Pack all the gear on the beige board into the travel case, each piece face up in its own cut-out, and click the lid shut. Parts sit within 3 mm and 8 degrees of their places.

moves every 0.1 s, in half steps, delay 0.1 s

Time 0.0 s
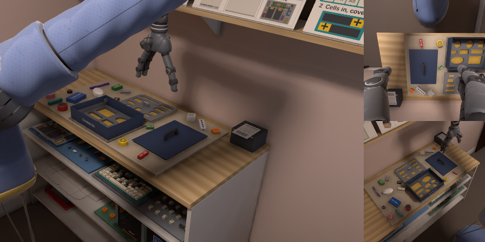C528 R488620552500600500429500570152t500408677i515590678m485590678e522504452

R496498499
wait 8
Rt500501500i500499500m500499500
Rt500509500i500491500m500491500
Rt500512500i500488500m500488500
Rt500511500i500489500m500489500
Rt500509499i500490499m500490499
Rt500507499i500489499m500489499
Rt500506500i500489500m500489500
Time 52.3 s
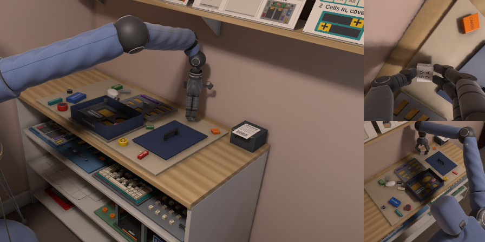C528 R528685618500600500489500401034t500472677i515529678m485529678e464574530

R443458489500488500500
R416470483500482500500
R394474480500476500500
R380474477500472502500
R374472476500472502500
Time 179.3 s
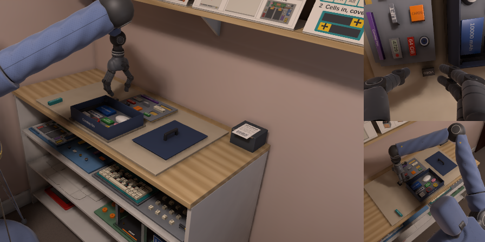C528 R433678654500600500421500439067t500455677i515544678m485544678e449559551

R479526507
R493516503
hold
R498500500
hold
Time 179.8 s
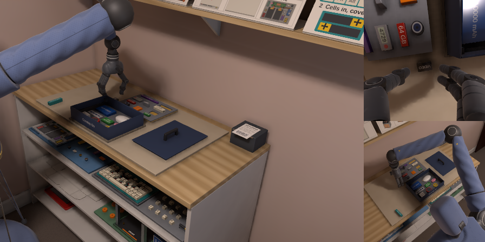C528 R428684656500600500420500440067t500455677i515544678m485544678e449563555

hold
R498502502t500504500i500496500m500495500
R498506502t500505500i500495500
R496512501t500505500i500495500m500495500
R496516501500498500500t500505500i500495500m500494500
R496520499t500505500i500495500
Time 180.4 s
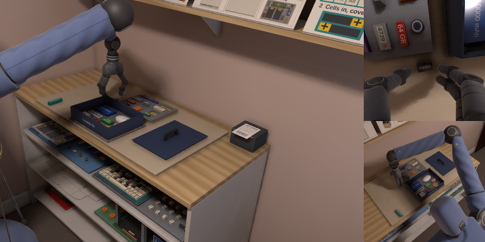C528 R428685657500600500420500440059t500459677i515540678m485540678e449564555

R498518500t500501500i500499500m500499500
R498514500t500505499i500496499m500496499
R498508500t500502500i500497500m500499500
R498504500t500505499i500496499m500496499
Rt500499500i500501500m500499500
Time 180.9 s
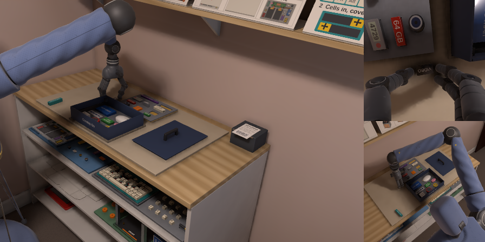C528 R427690657500600500420500439048t500464676i515535678m485535678e450567556

Rt500499500i500500501m500500499
Ri500500501m500501500
Rt500503500i500497500m500496500
R498498502t500510501i500495500m500491501
Ri500495500
Rt500504500i500495500m500495500
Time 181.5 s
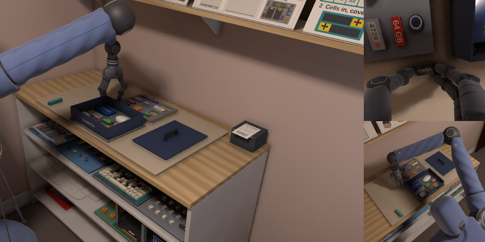C528 R428690657500600500420500439042t500467676i515533678m485531678e450567556

R496498499i500499500m500499500
Rt500506498i500496499m500497499
Rt500510497i500493498m500494498
Rt500513496i500490497m500492497
Rt500511497
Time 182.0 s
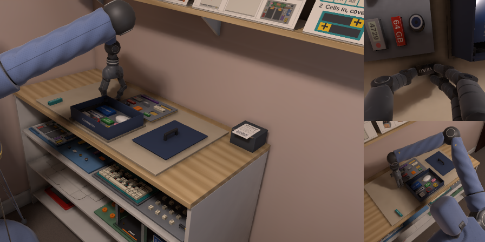C528 R428690657500600500420500439032t500472676i515531678m485524678e450567556

Rt500510497i500487497m500496499
hold
R498496500m500498500
R498488500
R498476500
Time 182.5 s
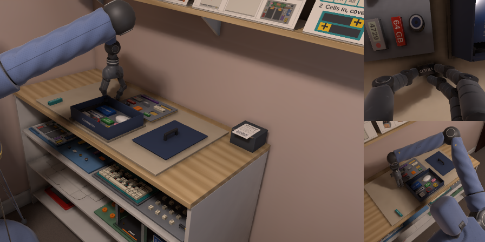C528 R428690657500600500420500439027t500475676i515532678m485517675e450567556

R507462495500494500500
R518454487500484500500e498470475
R539460472500466500500t500508498m500501501e502466462
R557476460500450500500t500507498e509474453
R575490449500438500500i500487497m500501500e514480446
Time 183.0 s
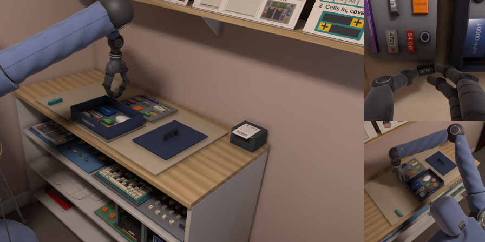C528 R434681652500600500432500426027t500475676i515532678m485517676e450560550

R584496444500430500500i500488497e513480441
R590496441500426500500t500507498i500489497m500501500e511480441
R588496441500426500500t500506498i500488497e509482445
R588496439500424498500e508482449
R586498440500426498500t500507498
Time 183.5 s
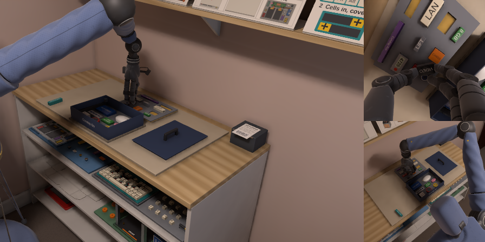C528 R457681637499600500491500400028t500474676i515532678m485518676e452554535

R586498442500428498500e524514447
R584500444500430500500e539544441
R568506454500442500500e540552452
R550508467500458498500e529542468
R525512484500474498500e518530487
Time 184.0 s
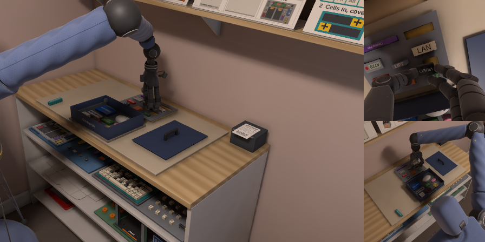C528 R478682623499600501548501412028t500474676i515532678m485518676e459558520

R509512491
R500508498498496498500
R498502500
Rt500508498i500487497m500499500
hold
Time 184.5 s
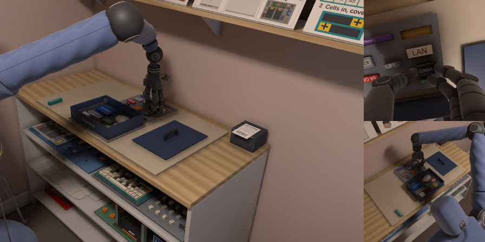C528 R480684621500600500556500417028t500474676i515532678m485518676e461562518

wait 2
Rt500507498i500489497m500501500
hold
Rt500506498i500490497
Ri500489497m500501500
Ri500488497
R498500502500502500500
R498502502500504500500t500507498i500487497m500499500
R498504502t500508498
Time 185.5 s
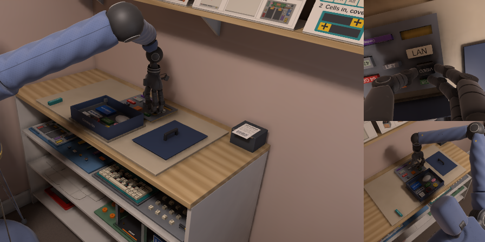C528 R480685621500600500555500416029t500474676i515532678m485519676e461562519

R496504501
R496504501
R496506501
Rt500507498i500488497m500502501
hold
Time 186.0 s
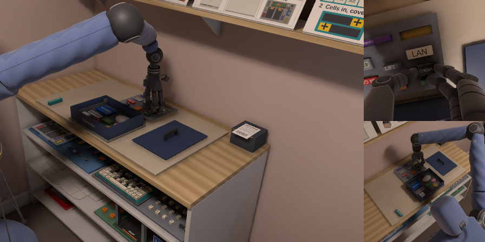C528 R480686621500600500554500416027t500474677i515531678m485516675e461563519

hold
Rt500506498i500490497
hold
Rt500505499i500492498
Rt500502500i500497500
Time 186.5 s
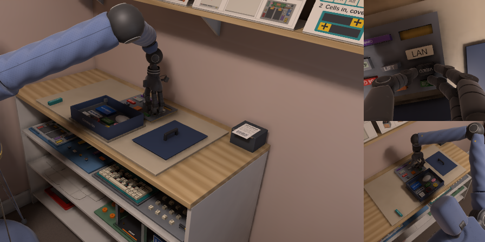C528 R480686621500600500554500416029t500474677i515531678m485518676e461563519

Rt500499500i500501500
Rt500498500i500502500m500502500
Rt500497499i500503500m500504500
Rt500496500i500504500m500505500
Rt500495500i500506500m500510501
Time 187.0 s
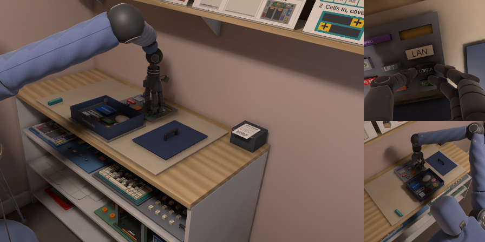C528 R480686621500600500554500416033t500471677i515533678m485520676e461563519

Ri500506500m500510501
Rm500508502
Ri500503500m500505501
hold
Ri500501500
hold
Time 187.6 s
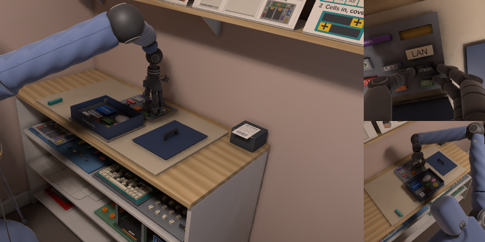C528 R480686621500600500554500416047t500466677i515539678m485531678e461563519

hold
R498488500t500498500i500501500m500502500
R496478499500502500500
R486466502500508500500i500498500
R471458504500518500500i500496500
R446456508500534498500i500494500
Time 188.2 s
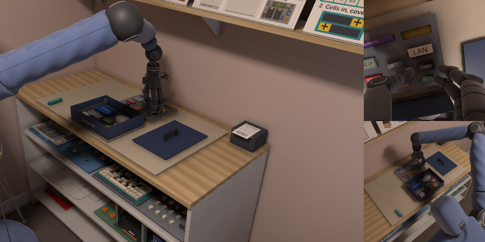C528 R479682621500600500551500414050t500464677i515540678m485534678e461561518

R421458512500550500500
R401460515500562500500
R392464516500568502500e494494513
R388476515500570502500
R388486517498572502500
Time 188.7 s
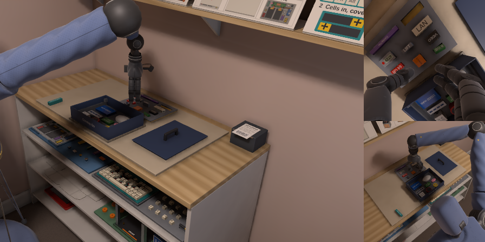C528 R456672625500600501502501400048t500464677i515535678m485534678e459558518

R388494515498572502500
R388498517500574502500
R386500515500572502500e496510540
R388498517500572502500
R388496517500572502500
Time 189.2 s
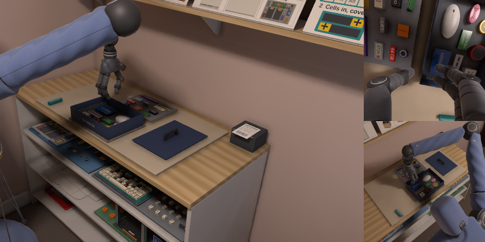C528 R430671629501600501445501416047t500464677i515534678m485534678e458560526

R388500515500572502500
R388506515500572502500e487514561
R388512517500572502500e484516566
R386516517500572502500e481520572
R386520515500574502500e480526574
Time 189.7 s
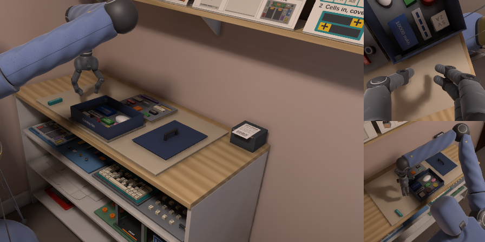C528 R398673634501600501404501474047t500464677i515534678m485534678e454562542

R390520515500572502500e476526575
R388520515500572502500e472528579
R390520515500570502500e464514575
R399520515500564502500e446474564
R415518513500554502500e438448549
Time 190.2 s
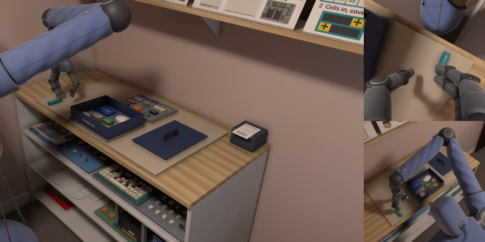C528 R370679638501600500407501537047t500464677i515534678m485534678e446566564

R440518507500540502500e456470534
R465516503502524502500
R486512502502510502500
hold
R498500502500500500500
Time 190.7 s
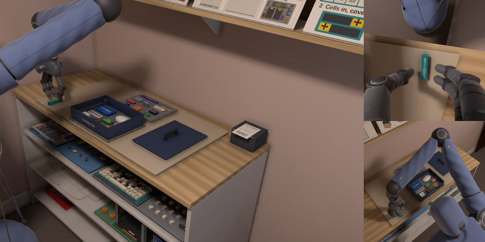C528 R359683640500600500420500560048t500464677i515534678m485534678e436560573

hold
R498498500
hold
R498498500
hold
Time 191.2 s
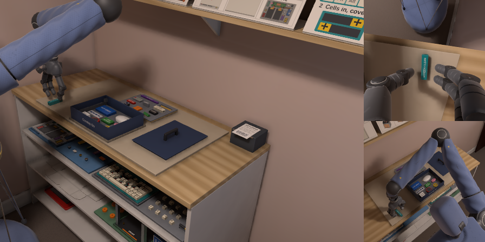C528 R359683640500600500420500560048t500464677i515534678m485534678e436561573

hold
R496502499t500502500i500498500m500499500
R496506497t500506500i500495500m500495500
R494512497500498500500
R494516497t500506500i500495500m500495500
R496518497t500505500i500495500m500495500
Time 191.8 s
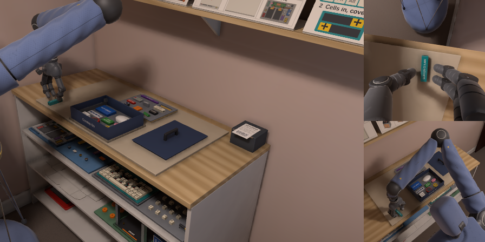C528 R358685639500600500419500559038t500469677i515530678m485530678e436562573

R496516499t500505500i500495500m500495500
R496512499t500505500i500495500m500495500
R498510500t500505500i500495500m500495500
Rt500505500i500495500m500495500
Rt500505500i500495500m500495500
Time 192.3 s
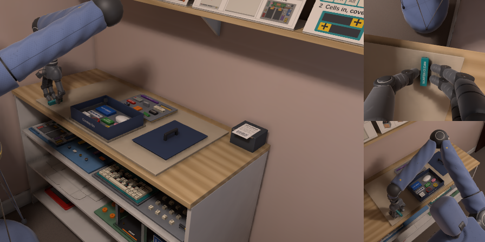C528 R358689639500600500419500559024t500477677i515523678m485523678e437565575

Rt500505500i500495500m500495500
Rt500505500i500495500m500495500
Rt500501500i500495500m500495500
Rt500504498i500498499m500498499
Rt500510495i500494497m500494497
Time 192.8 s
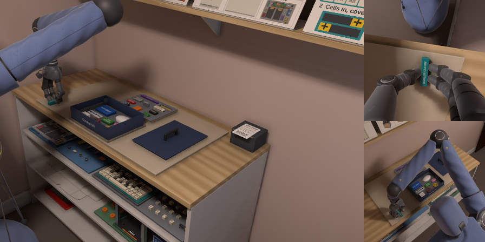C528 R358689639500600500419500559015t500480677i515518679m485518678e437565575

Rt500516493i500490496m500491496
Rt500516494i500489496m500489496
R496488501
R500476500t500514494
R510460500500504500500e504476476
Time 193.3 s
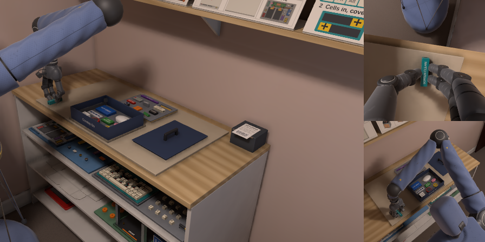C528 R358688639500600500419500559013t500483676i515518678m485518678e437564575

R526452500500510500500e509472465
R554454502500520500500e524480451
R583462503498530500500e538492439
R607470502498538500500e541494431
R619472502500542500500e526466423
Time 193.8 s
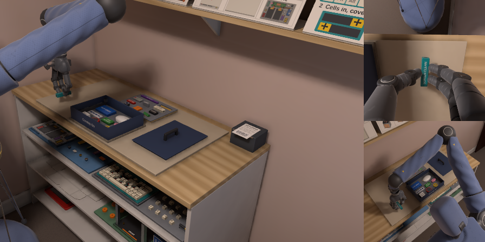C528 R373678639500600500431500572012t500483676i515518678m485518678e441559564

R623472501500544498500e520462424
R623472501500544498500e525482431
R623476503500544498500e530504440
R625480503500544498500e528510448
R625488501498544498500e511488455
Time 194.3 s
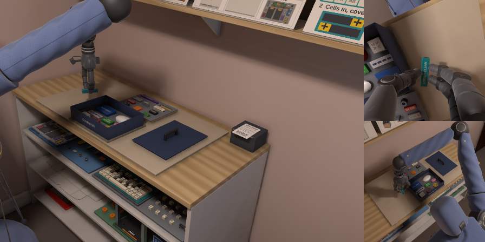C528 R406671639500600500464500593012t500483676i515518678m485518678e448554545

R623494501498544498500e504482464
R623496503500544498500e511498471
R625500503500544498500e520518475
R627508501500544498500e523528483
R625514501500544498500e524534490
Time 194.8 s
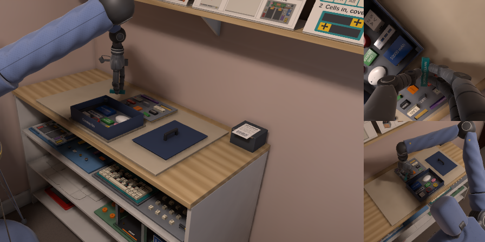C528 R439671639499600500504500600012t500483676i515518678m485518678e452553535

R623518503501544496500e521536497
R623518503499544496500e518538503
R623520503499544496500e517540509
R623518503501544496500e516540513
R617520502500540498500e514540516
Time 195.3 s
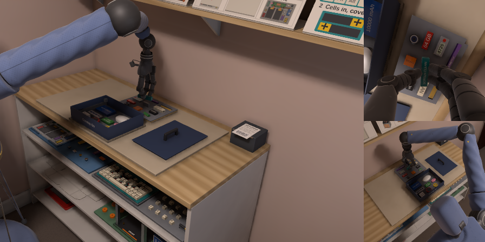C528 R473676639499600499543501590012t500483676i515518678m485518678e457562534

R605520502500536498500e511540522
R581522502501530496500
R552522502501520496500
R524518502501510496500
R506514501
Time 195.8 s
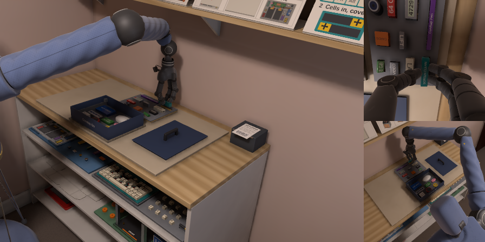C528 R496682639499600500565501576012t500483676i515518678m485518678e460570538

R498506502
hold
hold
Rt500513495i500488496m500488496
hold
hold
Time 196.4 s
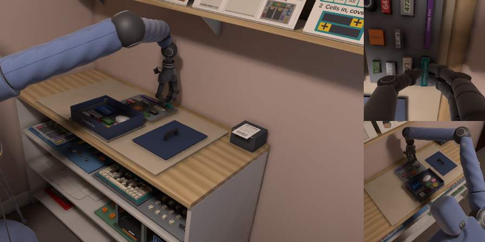C528 R496684639500600500566500575012t500483676i515518678m485518678e460572538

hold
R498498500
R498500500
R496502499
R496502499500498500500
R496502499
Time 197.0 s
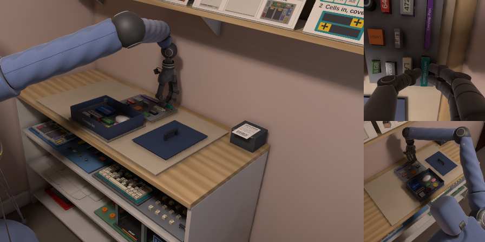C528 R496684639500600500566500575013t500483676i515518678m485518678e460572538

R498504500
R498504500
R498502500
hold
hold
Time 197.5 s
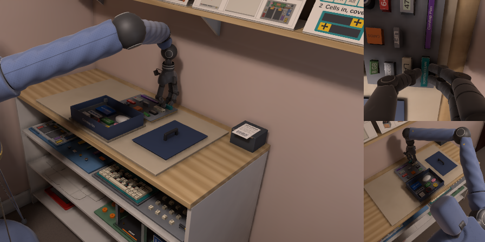C528 R496686639500600500565500576013t500483676i515518678m485518678e461573538

hold
Rt500507498i500494498m500494498
Rt500501500i500499500m500499500
Rt500499500i500502500m500502500
Rt500498500i500503500m500503500
Rt500497499i500503499m500503499
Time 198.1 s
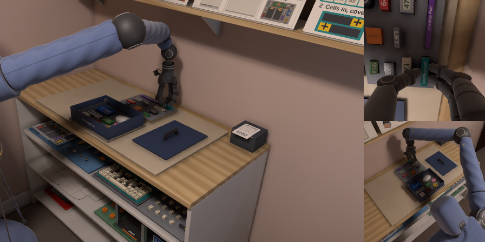C528 R496686639500600500565500576016t500481677i515520678m485520678e461573538

Ri500502500m500502500
Rt500497500i500501500m500501500
hold
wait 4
R496486501
R496472501
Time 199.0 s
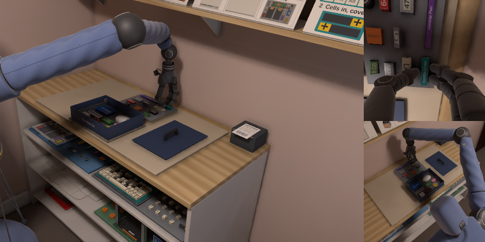C528 R496686639500600500565500576022t500477677i515522678m485522678e461573538

R498464502
R498468500
R498480500
hold
hold
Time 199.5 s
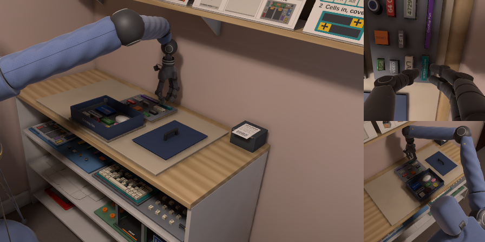C528 R496679639500600500565500576022t500477677i515522678m485522678e460570537

R496496499500498500500t500495500i500504500m500504500e497498508
R494496497500494500500t500489500i500510500m500511500
R489496490504484503500i500510500m500510500
R485498481507470507500
R478496472510454512500
